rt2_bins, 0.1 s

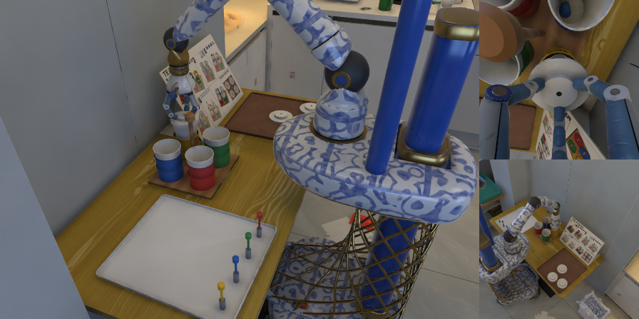R 561 -5 905, 1 0 -100, 96 -29 1, 44, tips 0 -30 146, 26 14 146, -26 16 146. Base. Camera -36 970 1558, 30 -74 -60, -93 -37 -1

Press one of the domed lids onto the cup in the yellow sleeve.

0 128 129 126 128 128 128 202 128 128 128 128 128 128 128 128 128 128 128 128
